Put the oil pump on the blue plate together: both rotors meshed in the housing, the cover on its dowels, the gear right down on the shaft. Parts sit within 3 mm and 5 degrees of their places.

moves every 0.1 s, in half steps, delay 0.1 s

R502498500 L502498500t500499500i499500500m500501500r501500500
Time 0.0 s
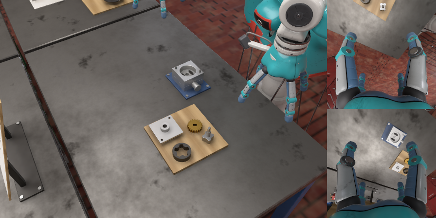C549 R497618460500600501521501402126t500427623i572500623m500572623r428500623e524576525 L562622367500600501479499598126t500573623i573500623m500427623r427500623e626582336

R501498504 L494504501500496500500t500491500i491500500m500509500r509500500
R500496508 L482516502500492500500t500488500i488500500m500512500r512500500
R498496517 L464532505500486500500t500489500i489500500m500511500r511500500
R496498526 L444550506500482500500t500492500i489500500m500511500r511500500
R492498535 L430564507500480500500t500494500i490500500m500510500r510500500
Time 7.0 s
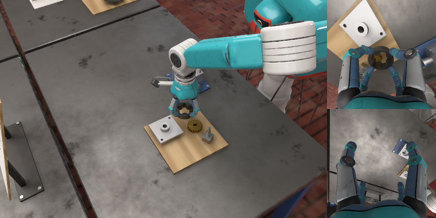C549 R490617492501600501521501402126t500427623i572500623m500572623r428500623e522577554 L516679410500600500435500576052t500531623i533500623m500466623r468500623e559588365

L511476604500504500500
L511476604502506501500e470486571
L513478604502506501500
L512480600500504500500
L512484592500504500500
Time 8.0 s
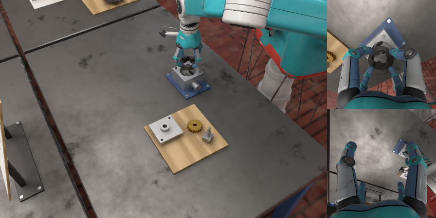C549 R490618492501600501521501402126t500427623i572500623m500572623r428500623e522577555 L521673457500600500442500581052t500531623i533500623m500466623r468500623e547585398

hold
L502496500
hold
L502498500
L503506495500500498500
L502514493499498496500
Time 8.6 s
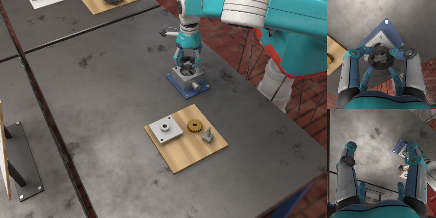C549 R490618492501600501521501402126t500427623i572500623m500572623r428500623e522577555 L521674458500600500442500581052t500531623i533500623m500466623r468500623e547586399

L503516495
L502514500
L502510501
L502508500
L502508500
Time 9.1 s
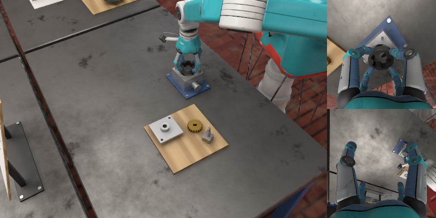C549 R490618492501600501521501402126t500427623i572500623m500572623r428500623e522577555 L521678457501600500441501581052t500531623i533500623m500466623r468500623e546589399

L502508500
L500508502
L500506502
L502502500
L502498500
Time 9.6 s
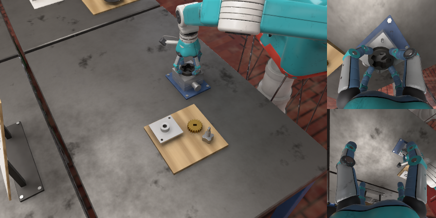C549 R490618492501600501521501402126t500427623i572500623m500572623r428500623e522577555 L521682457501600500441501581052t500531623i533500623m500466623r468500623e545591400

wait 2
Lt500493498i489500497m501511497r510500497
Lt500499500i499500500m500501500r501500500
L502494500t500502500i501500500m500499500r499500500
L502490500t500503500i503500500m500497500r498500500
L502484501t500503500i503500500m500497500r497500500
L502480501t500506500i505500500m500496500r494500500
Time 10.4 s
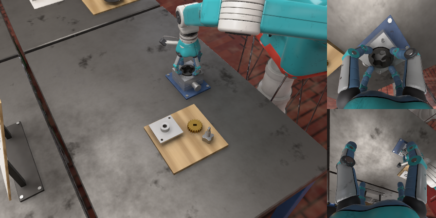C549 R490618492501600501521501402126t500427623i572500623m500572623r428500623e522577555 L521681457501600500441501581056t500534623i535500623m500464623r466500623e545591399

L502474500
L502468500
L502470500t500502500
L502476501
L502486501
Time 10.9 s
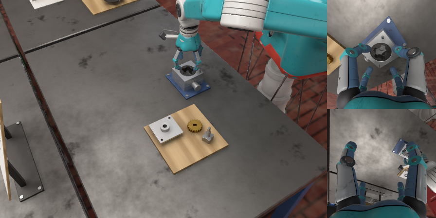C549 R490618492501600501521501402126t500427623i572500623m500572623r428500623e522577555 L521675457501600500441501581066t500539623i540500623m500460623r460500623e546587398

L502494500
hold
hold
L504498484500498500500t500496500i496500500m500504500r504500500
L508498467500494500500t500488500i488500500m500512500r512500500
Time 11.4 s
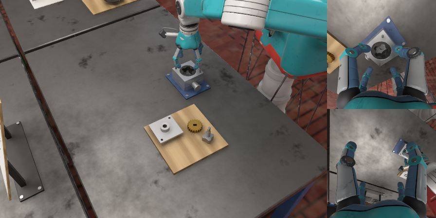C549 R490618492501600501521501402126t500427623i572500623m500572623r428500623e522577555 L521673456501600500441501581066t500540623i540500623m500460623r460500623e547586398

L512496441500490500500i488500500m500512500r512500500e516482455
L517496418500488500500t500494500i495500500m500505500r505500500
L519496403500488500500t500496499i493500498m500508498r507500498
L522498396500488500500t500497500i497500500m500504500r503500500
L521498394500488500500t500497500i495500499m500506499r506500499
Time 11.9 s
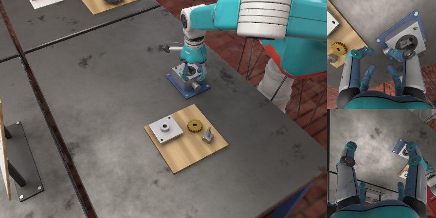C549 R490618492501600501521501402126t500427623i572500623m500572623r428500623e522577555 L524673439501600500434501575044t500529623i529500623m500471623r471500623e552583383

L521498392498488500500t500492497i488500496m500512496r512500496
L523496391498488500500t500499500i498500500m500502500r502500500e556490425
L521496394500488500500t500495499i493500498m500507498r507500498e560492427
L520498398500488500500t500503502i505500503m500494503r494500503e562498433
L519502403500488500500i505500502m500494502r495500502e559504440
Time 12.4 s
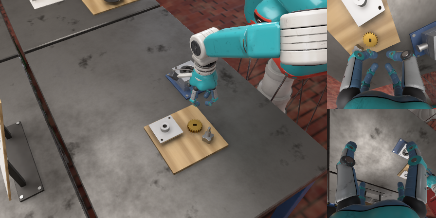C549 R490617492501600501521501402126t500427623i572500623m500572623r428500623e522577555 L530673407501600500425500567028t500522622i520500621m500481621r480500621e566580361

L517504418499488502500
L515506437498488500500
L510510458500490500500
L505512478500494500500
L502508491
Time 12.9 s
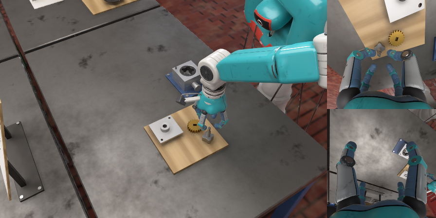C549 R490617492501600501521501402126t500427623i572500623m500572623r428500623e522577555 L533676389500600501419500559038t500525623i525500623m500475623r475500623e578582349

hold
hold
hold
L502506501t500495500i495500500m500505500r505500500
L502518501
L504530499t500495500i495500500m500506500r505500500
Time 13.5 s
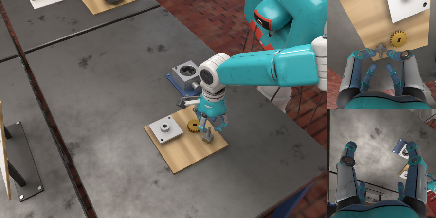C549 R490617492501600501521501402126t500427623i572500623m500572623r428500623e522577555 L533678389500600500419500558033t500523623i524500623m500476623r477500623e578583349

L504536499t500495500i495500500m500506500r505500500
L502530500t500495500i495500500m500506500r505500500
L500520500t500495500i495500500m500506500r505500500
L502508500t500495500i495500500m500506500r505500500
L502502500t500495500i495500500m500506500r505500500
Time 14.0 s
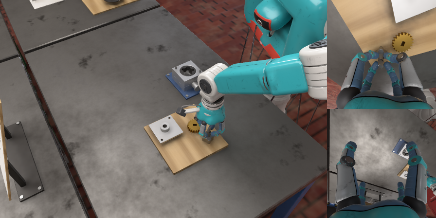C549 R490618492501600501521501402126t500427623i572500623m500572623r428500623e522577555 L533686389500600500419500558017t500515623i517500623m500485624r484500623e575587349

Lt500495500i495500500m500506500r506500500
Lt500495500i495500500m500502499r506500500
Lt500499500i494500500r506500500
Lt500498498i497500498m500506497r503500498
Lt500495497i492500495m500512495r508500495
Lt500492496i489500493m500515493r511500493
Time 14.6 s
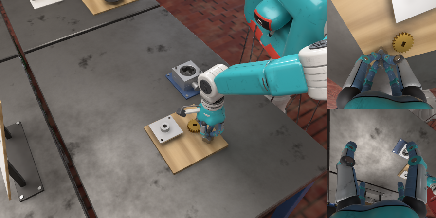C549 R490618492501600501521501402126t500427623i572500623m500572623r428500623e522577555 L534686389500600500419500558010t500511623i512500624m500488624r489500624e575588349

Lm500513494
L502496501
L502494501
L502482501
L499468506500502500500e507480502
L496460532500508500500e492476516
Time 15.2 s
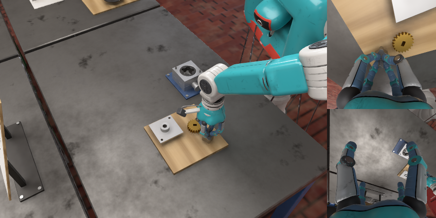C549 R490618491501600501521501402126t500427623i572500623m500572623r428500623e522577555 L534685389500600500419500558008t500510623i512500623m500488624r490500623e575587349

L491460562500514500500e475476531
L486464586500516500500
L483468597500514500500
L482472601500514500500
L482474603500516500500
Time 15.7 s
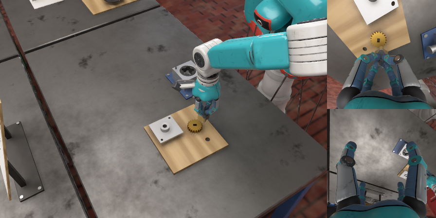C549 R490618492501600501521501402126t500427623i572500623m500572623r428500623e522577554 L530676406500600500426500567008t500510623i512500623m500488624r490500623e568582358

L482474601500516500500
L482474601500516502500e457490576
L484474601500516502500
L484476601500514500500
L483480599502514500500
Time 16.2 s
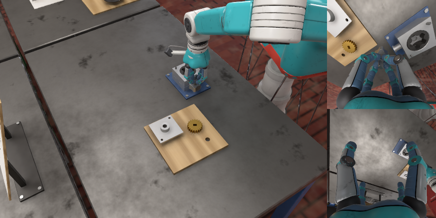C549 R490618492501600501521501402126t500427623i572500623m500572623r428500623e522577554 L525670433500600500437500577008t500510623i512500623m500488624r490500623e555580378

L486486592502516501500
L488494577500516502500
L492504558500514500500
L496512532500510500500
L499514513500508500500
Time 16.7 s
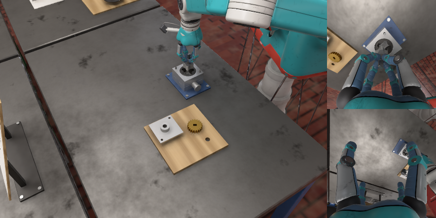C549 R490618492501600501521501402126t500427623i572500623m500572623r428500623e522577554 L521668454500600500447500585008t500510623i512500623m500488624r490500623e548584396

L501508504
hold
L502496500500500502500
hold
hold
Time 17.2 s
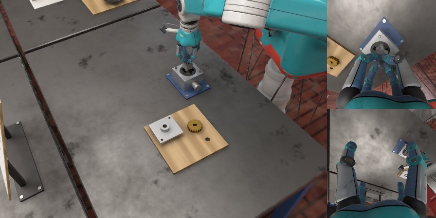C549 R490618492501600501521501402126t500427623i572500623m500572623r428500623e522577554 L521671457500600500451500587008t500510623i512500623m500488624r490500623e547586398

L500504500500500498500
L500510500497498495500
L502510501
L502506501
L502506500
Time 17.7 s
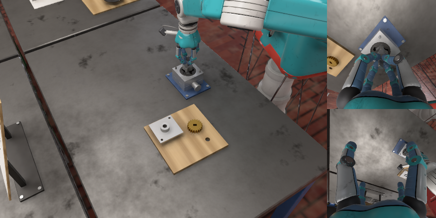C549 R490618492501600501521501402126t500427623i572500623m500572623r428500623e522577554 L521673457502600499450502587008t500510623i512500623m500488624r490500623e546587399

L500508500
L500504500
hold
hold
L504502501
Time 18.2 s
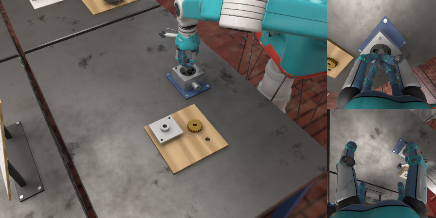C549 R490618492501600501521501402126t500427623i572500623m500572623r428500623e522577554 L521675457502600499450502587008t500510623i512500623m500488624r490500623e546589399

L502508501
L502512501
L502510501
L502508500
L502506500
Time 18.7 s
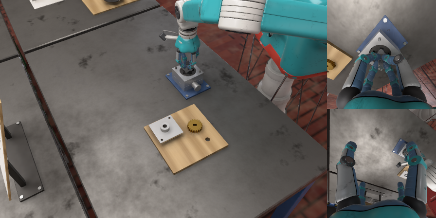C549 R490618492501600501521501402126t500427623i572500623m500572623r428500623e522577554 L521678457502600499450502587008t500510623i512500623m500488624r490500623e545590400

L502502500i489499494m501513494r510499495
Li489499494m501513494r510499495
Li489499494m501513494r510499495
Li489499495m501513494r510499495
L502500500t500495497i492499495m501510495r507499496
L502498500t500498499i497500499m500503499r503500499
Lt500501500i501500500m500499500r499500500
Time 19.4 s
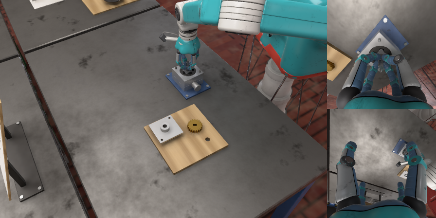C549 R490617492501600501521501402126t500427623i572500623m500572623r428500623e522577554 L521679457502600499450502587008t500510623i512500623m500488624r490500623e545591400

L500496500t500502500i502500500m500498500r498500500
L500490500t500503500i503500500m500497500r497500500
L502476500t500504500i504500500m500496500r496500500e504484501
L501460498t500511500i511500500m500489499r489500500e509474494
L495446481t500517500i517500500m500483499r482500500e513470476
L488442458t500515500i514500500e517472459
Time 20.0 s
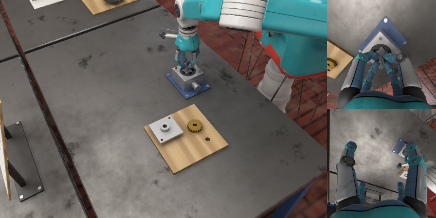C549 R490618492501600501521501402126t500427623i572500623m500572623r428500623e522577554 L521676457502600499450502587017t500515623i516500623m500484624r486500624e546588399

L477460430e519482444
L470486413e517498436
L468506405500500500500e517508434
L468514405
L470518404500498502500
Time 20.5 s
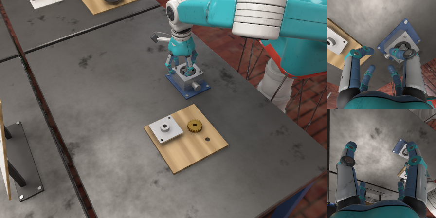C549 R490617492501600501521501402126t500427623i572500623m500572623r428500623e522576555 L515667441502600499450502587049t500531623i531500623m500469624r469500624e551585384

L468518405
L468518405
L471518406
L472520412
L474522420
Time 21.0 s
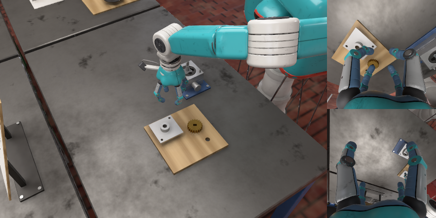C549 R490618492501600501521501402126t500427623i572500623m500572623r428500623e522576555 L505674412501600500450501586050t500532623i531500623m500468624r469500624e555591370

L480526435500498502500
L485528454
L492524475
L498518492
L502508500
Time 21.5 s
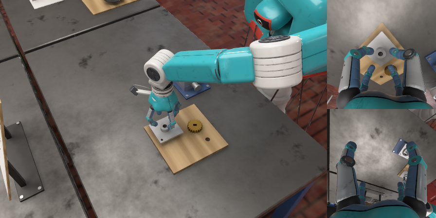C549 R490618491501600501521501402126t500427623i572500623m500572623r428500623e522576555 L499681397500600500449500586050t500532623i531500623m500468624r469500624e557597365

hold
hold
hold
L502512500t500495500i494500500m500506500r506500500
L502526500
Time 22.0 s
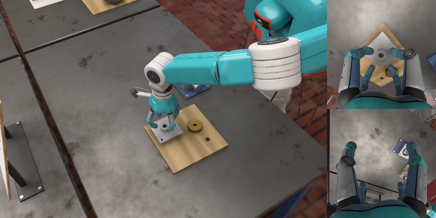C549 R490617492501600501521501402126t500427623i572500623m500572623r428500623e522576555 L499683397500600500449500586050t500531623i531500623m500468624r469500624e557598365

L502530501t500495500i494500500m500506500r506500500
L502524501t500495500i494500500m500506500r506500500
L502512500t500495500i494500500m500506500r506500500
L502502500t500495500i494500500m500506500r506500500
Lt500495500i494500500m500506500r506500500
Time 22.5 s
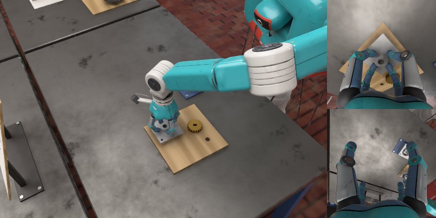C549 R490618492501600501521501402126t500427623i572500623m500572623r428500623e522576555 L499689397500600500449500586032t500523623i522500624m500477624r478500624e555602365

Lt500495500i494500500r506500500
Lt500495500i499500499m500501499r501500499
Lt500497499i493500497m500508497r507500497
L502496500t500492496i485500493m500516493r515500493e497494505
L502482500500504500500t500487493i478500489m500523489r522500489
L503468503500508500500t500486492i478500488m500522488r522500488
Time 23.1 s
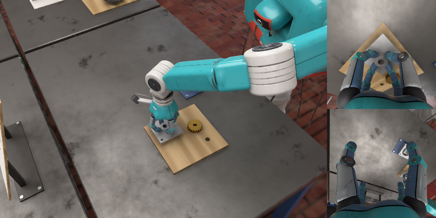C549 R490618491501600501521501402126t500427623i572500623m500572623r428500623e522576555 L499689397500600500449500586026t500519624i520500624m500480624r481500624e555602365

L509460520500520500500t500487493
L516460539500532500500
L517464551500538500500i479500489r521500489
L520470555500538500500
L520474557500538500500
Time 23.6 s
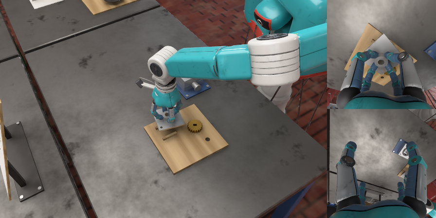C549 R490617492501600501521501402126t500427623i572500623m500572623r428500623e522576555 L502681404500600500469500595024t500518623i519500623m500480624r481500623e556596366

L522476556500538500500
L520476557500538500500
L520476557500538500500
L522476556500538500500
L523476558500540500500
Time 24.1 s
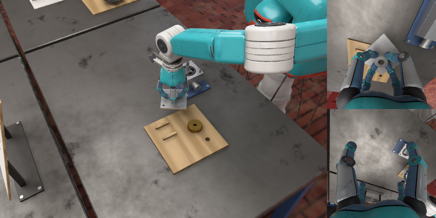C549 R490618492501600501521501402126t500427623i572500623m500572623r428500623e522576555 L507675419500600500505500600024t500518623i519500623m500480624r481500623e554593371

L522476556500540500500
L520476557500538500500
L520476557500538500500e490486533
L520476557500538500500
L522478556500538500500
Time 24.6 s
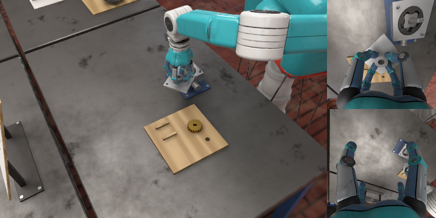C549 R490618491501600501521501402126t500427623i572500623m500572623r428500623e522577555 L513670434500600500541500591024t500518623i519500623m500480624r481500623e551590379

L523478558500538500500
L523480558500538500500
L522482556500538500500
L520490555500538500500
L518500549500536500500
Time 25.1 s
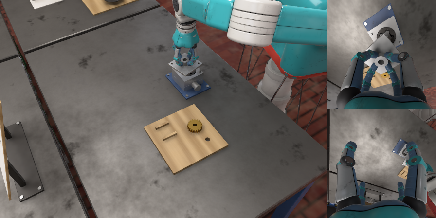C549 R490617492501600501521501402126t500427623i572500623m500572623r428500623e522577554 L518665450500600500571500571024t500518623i519500623m500480624r481500623e548588388

L512510532500528500500
L508514515500518500500
L503508503
L502500500500502500500
hold
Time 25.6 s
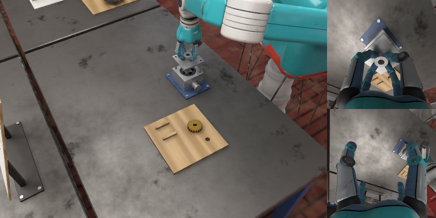C549 R490618491501600501521501402126t500427623i572500623m500572623r428500623e522577554 L521668457500600500584500554024t500518623i519500623m500481624r481500623e546591393

hold
L502502500500496500500
L502508501500494500500
L502508501
L502506501
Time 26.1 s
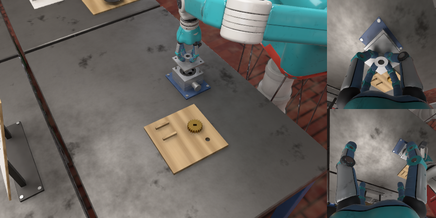C549 R490618492501600501521501402126t500427623i572500623m500572623r428500623e522577554 L521669457500600500583500555024t500518623i519500623m500481624r481500623e546591393

L502506501
L502506500
L502504500
hold
Li479499489r521499489
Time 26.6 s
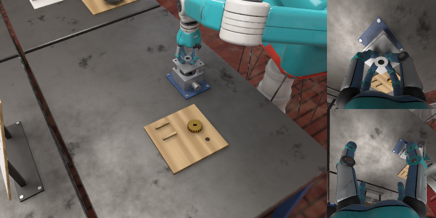C549 R490618492501600501521501402126t500427623i572500623m500572623r428500623e522577554 L521671457500600500583500556024t500518623i519500623m500481624r481500623e546593394

Li479499489r521499489
Li479499489r521499489
L500506500i479499489r521499489
L500516500i479499489r521499489
L502520501i479499489r521499489
L502518501i479499489r521499489
L502516500i479498489r521498489e498504507
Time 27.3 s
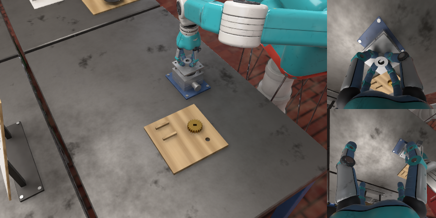C549 R490618492501600501521501402126t500427623i572500623m500572623r428500623e522577554 L521674457500600500583500556024t500518623i519500623m500481624r481500623e545595394

L502510500i479498489r521498489
L502506501i479498489m501521489r521498489
L502508501i479498489m501521489r521498489
L500508500i479498489m501521489r521498489
L502508500i479498489m501521489r521498489
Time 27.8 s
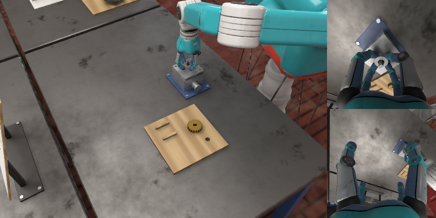C549 R490618492501600501521501402126t500427623i572500623m500572623r428500623e522577554 L521678457500600500583500556024t500518623i519500623m500480624r481500623e545596395

Li479498489m501521489r521498489
Li479498489m501521489r521498489
Li479498489m501521489r521498489
Li479498489m501521489r521498489
Lt500490495i484499492m501517492r516499492
Lt500497499i494499498m500506498r506499498
L502496500t500501500i501500500m500499500r499500500
Lt500502500i502500500m500498500r498500500
L502492501t500503500i503500500m500497500r497500500
L502476500t500504500i504500500m500496500r496500500
